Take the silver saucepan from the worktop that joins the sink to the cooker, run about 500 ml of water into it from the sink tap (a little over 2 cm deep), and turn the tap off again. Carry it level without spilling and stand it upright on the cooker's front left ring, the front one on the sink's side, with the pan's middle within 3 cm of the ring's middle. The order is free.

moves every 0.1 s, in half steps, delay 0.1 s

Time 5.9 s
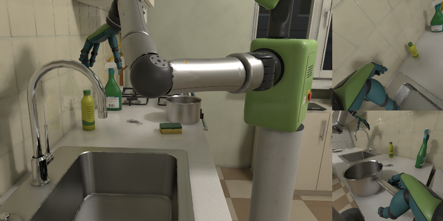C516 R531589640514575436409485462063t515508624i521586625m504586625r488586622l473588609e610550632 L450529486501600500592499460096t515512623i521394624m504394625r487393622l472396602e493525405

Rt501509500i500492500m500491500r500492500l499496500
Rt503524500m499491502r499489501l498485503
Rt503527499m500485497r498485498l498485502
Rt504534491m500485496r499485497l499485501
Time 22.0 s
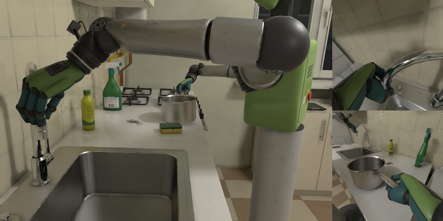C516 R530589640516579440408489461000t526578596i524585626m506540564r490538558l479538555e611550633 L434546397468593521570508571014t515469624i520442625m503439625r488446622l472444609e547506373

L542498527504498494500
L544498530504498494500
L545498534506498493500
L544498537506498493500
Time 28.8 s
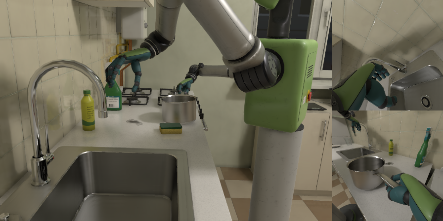C516 R531589640516579440408489461000t526578596i524585626m506540564r490538558l479538555e611550633 L466544475487591460593525527060t515491624i521416625m504415625r487415622l473413609e508468425

hold
R502484499 L487508501496504500500t500497500i500503500m500503500r500503500l500502500
R501468497493500505500 L473516502491508499500t500491500i500509500m500508500r500508500l500508500
R498448490495500508500i498487500 L456526504485510499500t500497500i500501500m500501500r500506500l500506500e468524517
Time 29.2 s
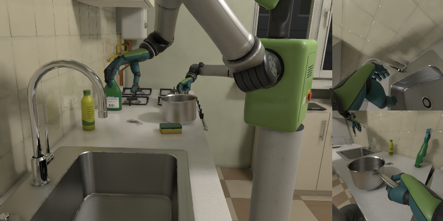C516 R531588640516579440408489462000t526578596i524585626m506540564r490538558l479538555e612549633 L465544475487590459594525525059t515490624i521417625m504416625r487416622l473414610e507468425

R495436476493502509500 L444532504478514500500t500488499i499505500m500503500r500505500l500505500e457536521
R481448445490502508500 L438536505478516498500t500498500i500504500m500504500r500503500l500501500e454542520
R468470416491502505500 L438536505478516500500t500497500i500505500r500504500l500503500e462536523
R459486393493504503500 L436538501478514500500t500501500i500501500m500502500e466534524
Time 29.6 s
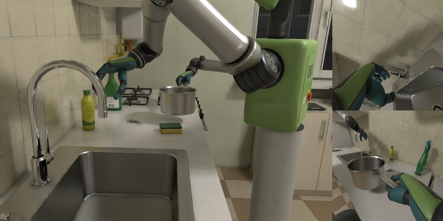C516 R529577634512579440409484462000t526578596i524585626m506540564r490538558l479538555e617547634 L454550475484584448596526512043t515480624i521423625m504421625r487423622l473421610e499475429

R456490384 L435536499478514500500t500489498i500505499m500502499r500501500e466540517
R454492380493504505500 L435530493481512501500t500499500i500501500m500502500e472536511
R453494383493506505500 L435526486485510501500t500495500i500504500m500503500
R457498382e479508495 L435522482489508500500t500505501i500499500m500501500
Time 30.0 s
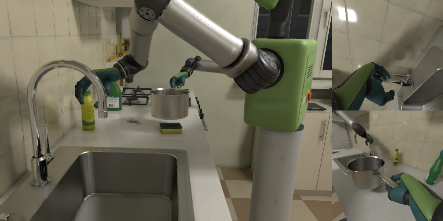C516 R518575607509579440408484464000t526578596i524585626m506540564r490538558l479538555e618548634 L437558474478574436596527498035t515477624i521427625m504425625r487426622l473423610e492483434

R456500380493504503500e469506492 L434518478493506498500i500499500
R458502377494506502500e462510491 L432518474494506500500
R462504378494506502500 L436516477494506502500
R464504377493506505500 L448514481496504501500
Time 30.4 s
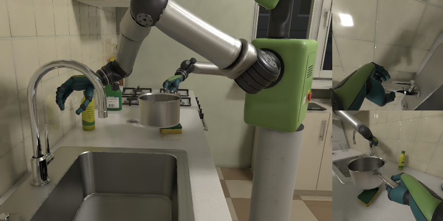C516 R510576584508579439407484467000t526578596i524585626m506540564r490538558l479538555e611549633 L425562470476570433596526492038t515480624i521427625m504426625r487425622l473423610e490486434

R463504379 L465508486498504501500
R463504381493504503500e436502479 L482504492498502501500
R465504381494506502500e433494476
R467506380495506504500
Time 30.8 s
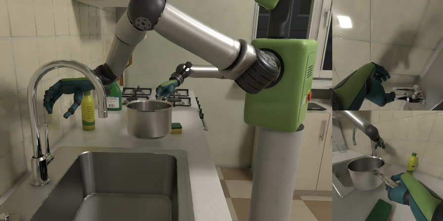C516 R500578554506579439406484471000t526578596i524585627m506540564r490538558l479538555e598550629 L416564466474568432596526489039t515480624i521427625m504426625r487425622l473423610e489489435

R468508375493506505500
R468510377
R470514377493504505500
R473516378495506504500
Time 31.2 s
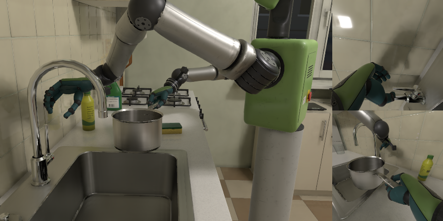C516 R493581528504579439405484474000t526578596i524585627m506540564r490538558l479538555e581549621 L416564466474568432596526489039t515480624i521427625m504426625r487425622l473423610e488489435

R475518377494506502500
R476518381493506503500e437534424
R477518384493506505500
R479512401
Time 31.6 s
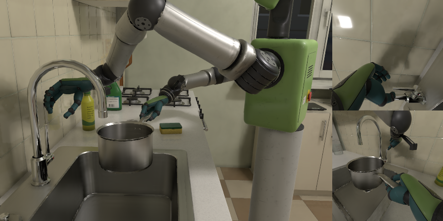C516 R488586501502579439404484477000t526578596i524585627m506540564r490538558l479538555e565552606 L416564466474568432596526489039t515480624i521427625m504426625r487425622l473423610e488489435

R481510422493504505500
R486508446
R491504465495504504500
R496500484
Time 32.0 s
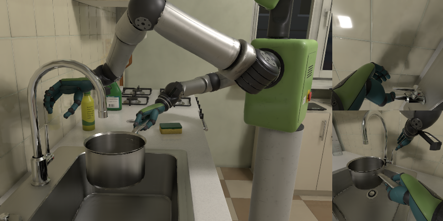C516 R484589485500579439404484479000t526578596i524585627m506540564r490538558l479538555e557559591 L416564466474568432596526489039t515480624i521427625m504426625r487425622l473423610e488489435

hold
R501496502493500503500
hold
R500496500493500505500
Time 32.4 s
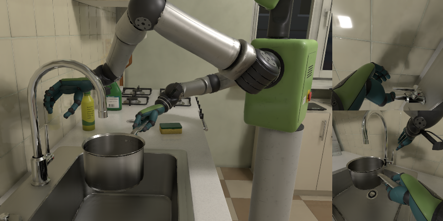C516 R484589484499579439403484480000t526578596i524585627m506540564r490538558l479538555e556560589 L416564466474568432596526489039t515480624i521427625m504426625r487425622l473423610e488489435

R498496501493500505500
hold
L500500500
R501488502 L497508493
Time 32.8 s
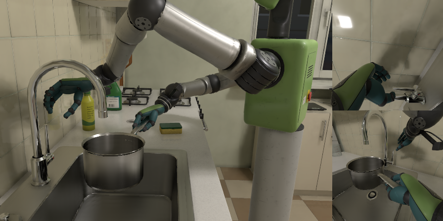C516 R483589484499579438404483480000t526578596i524585627m506540564r490538558l479538555e556561589 L416564466474568432596526489039t515480624i521427625m504426625r487425622l473423610e488489435

R501480502495502504500 L494516483
R501476502497502503500e494482502 L489528472
R501478502496502501500e493480503 L485534467
R498484501e497494499 L487532471
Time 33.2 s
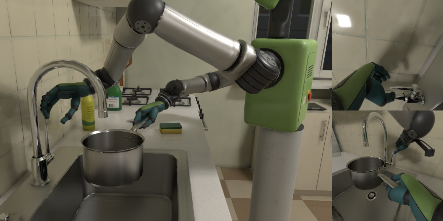C516 R484585484498579439403483481000t526578596i523585627m506540564r490538558l479538555e555558589 L414568462474568432596526489039t515480624i521427625m504426625r487425622l473423610e488491433

Re501508497 L491524476
R501496502e504510499 L494520479
Re504510499 L494518483
Re504510499 L496510491
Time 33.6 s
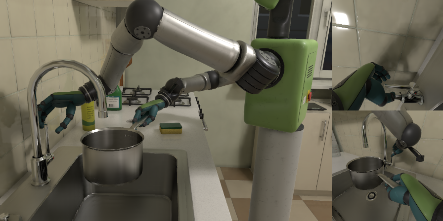C516 R483584484498579439403484481000t526578596i523585627m506540564r490538558l479538555e555556590 L412574457474568432596526489039t515480624i521427625m504426625r487425622l473423610e487494431

Re504510499
Re504510499
Re504510499 L500500500
Re504510499
